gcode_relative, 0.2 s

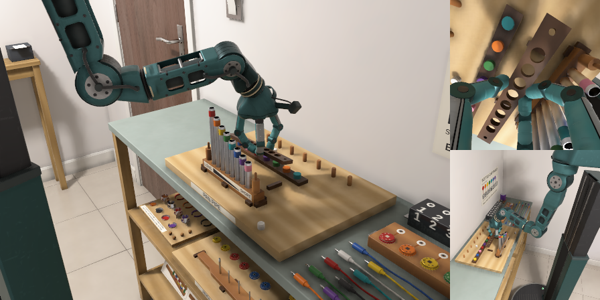R 406 -226 106, 1 -1 -100, -96 29 -1, 19, tips 0 -33 153, 9 5 145, -9 5 145. Base. Camera -360 -800 573, 67 60 -44, 65 -76 -5

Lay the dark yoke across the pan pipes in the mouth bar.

G91 G1 X-5.4 Y2.3 Z41.9 A0.3 B-0.5 C0.0 S3.5
M100 (thumb) 0.0 -3.0 1.5
M100 (index) 3.5 1.6 2.5
M100 (middle) -3.6 1.6 2.6
